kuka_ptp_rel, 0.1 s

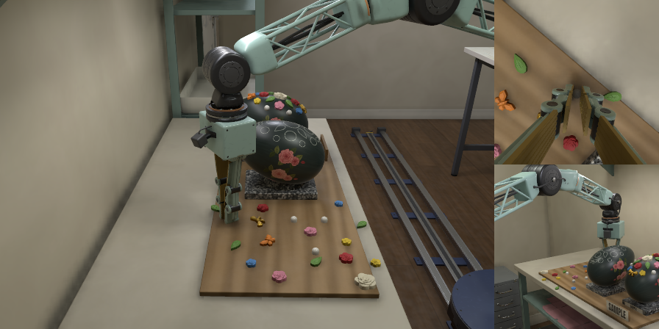R joints -20 69 43 0 68 -13, 1046 364 898, 1 0 -100, 54 -84 0, 14. Torso joints 149. Base. Camera 965 1257 1446, 4 -90 -43, -100 -4 -1

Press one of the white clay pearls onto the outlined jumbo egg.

PTP_REL {A1 -0.01, A2 -0.32, A3 -0.22, A4 0.00, A5 0.52, A6 0.01}
GRIP(9.2)
